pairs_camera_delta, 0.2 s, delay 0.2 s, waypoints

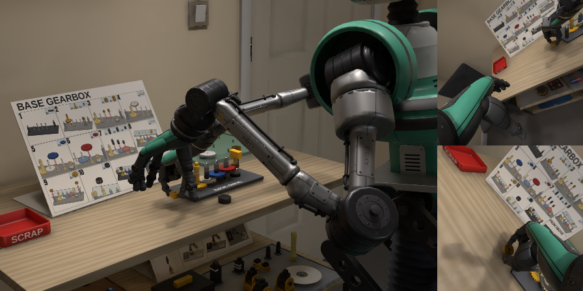R -109 117 1532, 1 96 27, -89 -12 44, 11, tips 15 29 124, 16 65 125, 7 46 62, -10 43 56, -22 42 50. L -94 83 1169, 0 96 28, 80 16 -57, 96, tips 15 12 123, 21 -106 124, 4 -106 125, -13 -107 122, -28 -104 102. Base. Camera 580, 0 -96 -28

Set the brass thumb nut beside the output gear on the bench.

R: position x=+0 y=+14 z=+3 rotation rx=+0.0 ry=-0.1 rz=+0.3 grip=-11 thumb thumb_x=+2 thumb_y=+19 thumb_z=-6 index index_x=+3 index_y=-18 index_z=-6 middle middle_x=+0 middle_y=-1 middle_z=+1 ring ring_x=+0 ring_y=+0 ring_z=+0 little little_x=+0 little_y=+0 little_z=+0 | L: position x=+0 y=+0 z=+0 | base forward=+0 left=+0 turn_left=+0.0
